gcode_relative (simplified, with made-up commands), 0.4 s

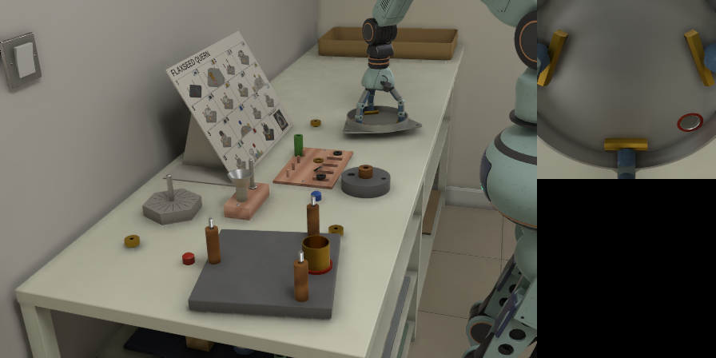R 418 -388 39, 1 0 -100, 100 -6 1, 125, tips 0 -71 147, 61 35 147, -61 35 147. Base. Camera 88 1356 647, 33 -85 -41, -94 -34 -5

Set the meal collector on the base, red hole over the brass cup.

G91 G1 X-8.2 Y46.9 Z9.5 A0.0 B0.0 C9.4 S109.8
